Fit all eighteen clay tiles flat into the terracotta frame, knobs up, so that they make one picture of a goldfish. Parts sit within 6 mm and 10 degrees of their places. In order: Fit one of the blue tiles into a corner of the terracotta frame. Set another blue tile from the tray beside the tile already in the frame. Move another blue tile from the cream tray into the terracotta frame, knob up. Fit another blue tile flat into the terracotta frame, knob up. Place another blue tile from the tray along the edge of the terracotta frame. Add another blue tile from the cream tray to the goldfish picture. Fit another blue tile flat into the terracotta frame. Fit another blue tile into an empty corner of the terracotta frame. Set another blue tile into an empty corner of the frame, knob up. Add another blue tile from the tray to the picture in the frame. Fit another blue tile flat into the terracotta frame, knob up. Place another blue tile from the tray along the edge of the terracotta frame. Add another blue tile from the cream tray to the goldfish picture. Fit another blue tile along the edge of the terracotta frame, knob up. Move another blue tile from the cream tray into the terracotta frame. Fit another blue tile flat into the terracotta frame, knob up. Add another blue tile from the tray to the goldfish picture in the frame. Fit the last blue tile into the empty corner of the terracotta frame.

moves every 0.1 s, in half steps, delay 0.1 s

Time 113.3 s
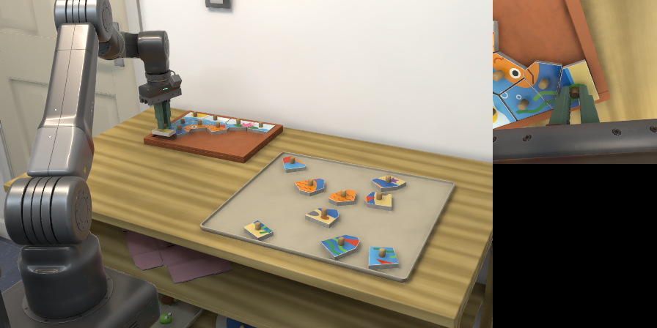C525 R432658648500600500429500429011e411562565

R500514497
R500514497
R500512497
hold
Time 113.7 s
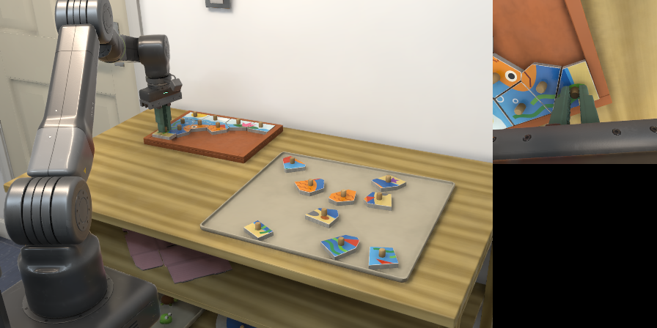C525 R431661647500600500429500429011e411563566

hold
hold
R500498497500500500517
hold
hold
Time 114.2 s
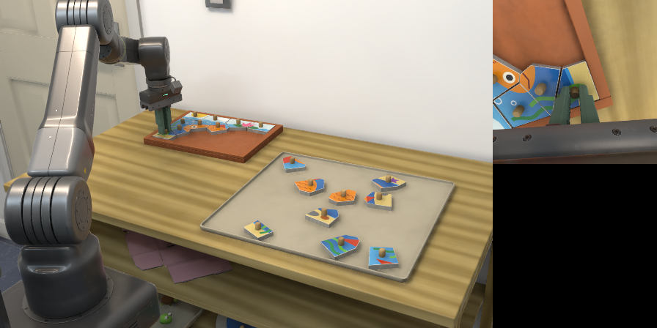C525 R431662647500600500429500429011e411563566

hold
hold
hold
R500488497
R500472497
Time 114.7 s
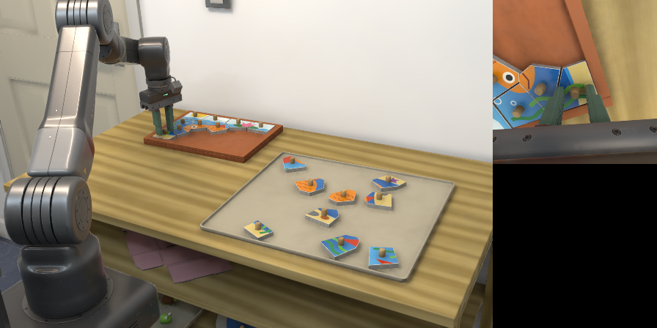C525 R431662647500600500429500429028e411563566

R507456492
R517446482
R536450468
R557468449
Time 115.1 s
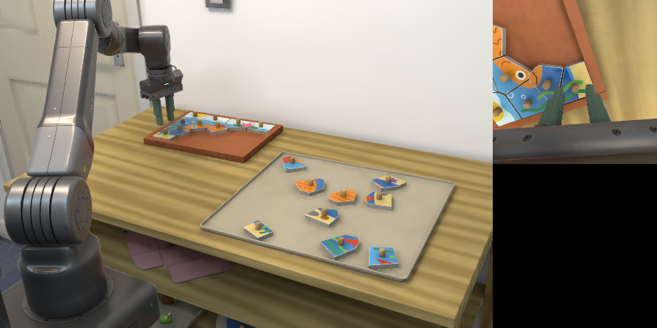C525 R434652645500600500429500429028e412559563

R572484437
R579492429
R582496427
R582498427
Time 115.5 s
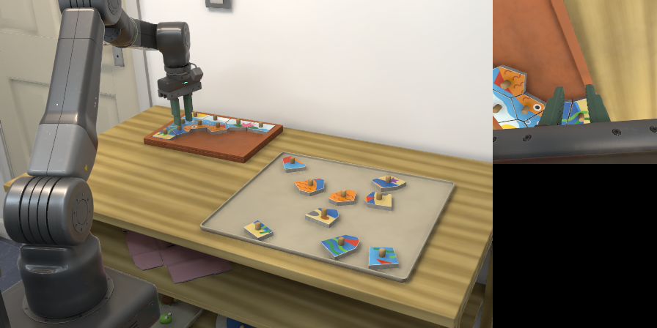C525 R449650632500600500429500429028e418551555

R582500427500498500500
R582498427
R582498427
R582498427
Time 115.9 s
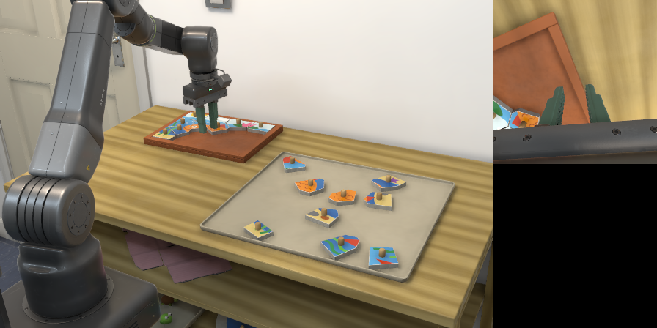C525 R467650616500600500430500429028e427545547

R582500427
R582498427
R582498427
R582498427
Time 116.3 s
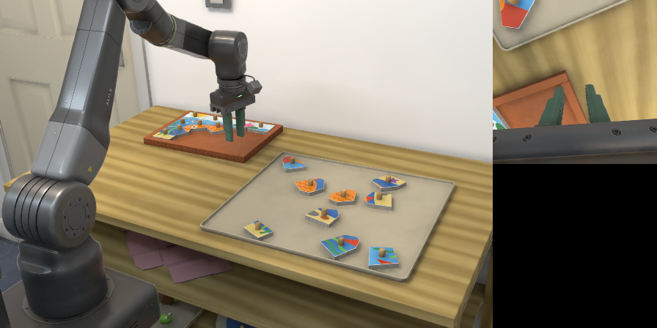C525 R485650601500600500430500429028e436542540

R582498427499498498500
R582498427
R581500428
R581500428
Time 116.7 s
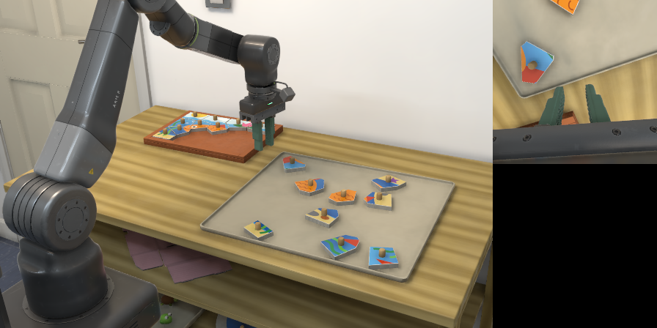C525 R503650585500600500431500428028e444541533

R581498428
R581498428
R581498428
R581498428
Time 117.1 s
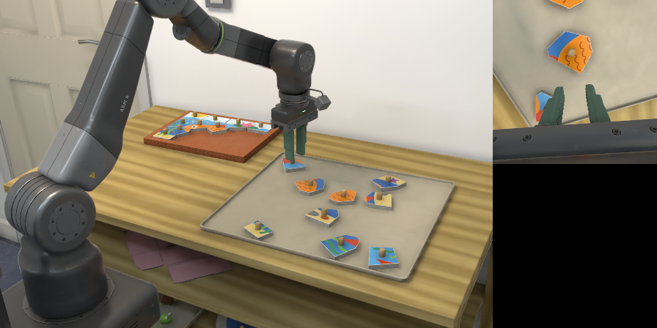C525 R521650570500600500431500428028e454542527

R579502429500498500500
R574506433
R562516442
R547534456
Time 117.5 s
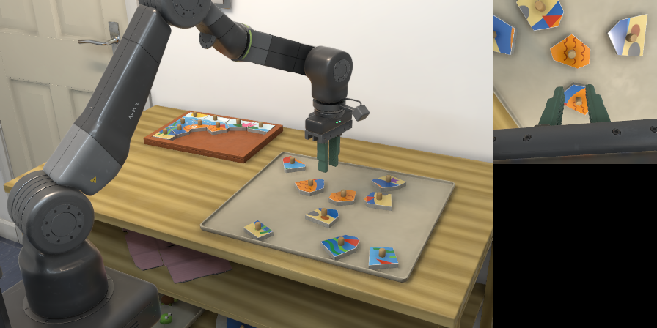C525 R538651555499600500431500427028e464545522

R531540471
R516532485
R505518494
hold
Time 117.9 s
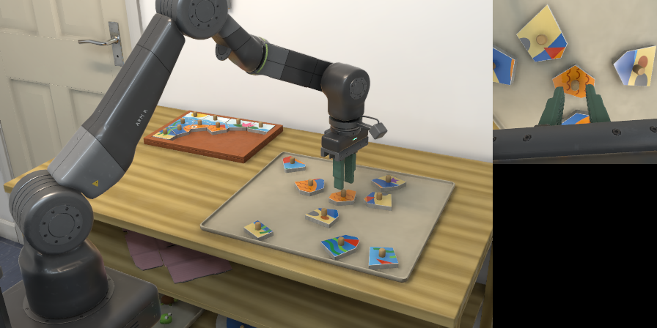C525 R544658549499600500431500427028e471550521

hold
hold
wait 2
R494498502
hold
